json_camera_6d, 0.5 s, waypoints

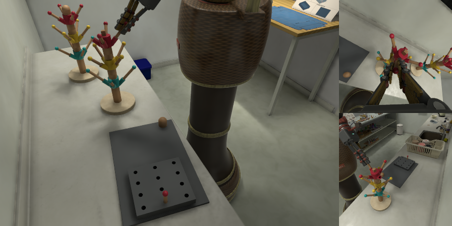R -176 -322 892, -64 67 38, -62 -74 26, 12. Base. Camera 697, -1 -76 -65
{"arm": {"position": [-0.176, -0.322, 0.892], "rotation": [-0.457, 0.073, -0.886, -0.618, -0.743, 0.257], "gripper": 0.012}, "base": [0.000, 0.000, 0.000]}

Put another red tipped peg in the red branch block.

{"arm": {"position": [-0.176, -0.313, 0.903], "rotation": [0.135, 0.635, -0.760, -0.724, -0.461, -0.513], "gripper": 0.000}, "base": [0.000, 0.000, 0.000]}
